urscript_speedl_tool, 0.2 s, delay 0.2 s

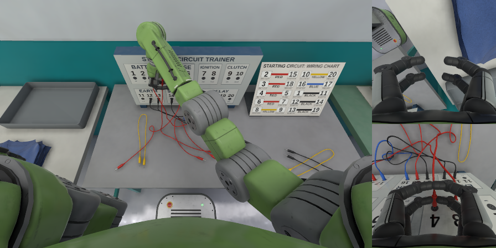R -109 532 509, 0 100 10, -100 0 0, 0, tips 18 -6 129, 18 3 128, -18 11 132, -18 -10 132. L -640 614 153, 4 100 7, -89 0 45, 33, tips 19 25 131, 18 -24 131, -18 -24 131, -18 24 131. Base. Head 0 60. Camera 1590, 0 87 50, 100 0 0

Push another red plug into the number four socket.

speedl(in_tool([-0.022, 0.001, -0.003, 0.00, 0.00, 0.00]), a=5) # right
rq_move(255) # right
set_thumb([0.000, 0.000, 0.000]) # right
set_index([0.000, 0.000, 0.000]) # right
set_middle([0.000, 0.000, 0.000]) # right
set_ring([0.000, 0.000, 0.000]) # right
speedl(in_tool([0.000, 0.000, 0.000, 0.00, 0.00, 0.00]), a=5) # left
rq_move(189) # left
set_thumb([0.000, 0.000, 0.000]) # left
set_index([0.000, 0.000, 0.000]) # left
set_middle([0.000, 0.000, 0.000]) # left
set_ring([0.000, 0.000, 0.000]) # left
set_base([0.000, 0.000, 0.00])
set_head([0.00, 0.00])
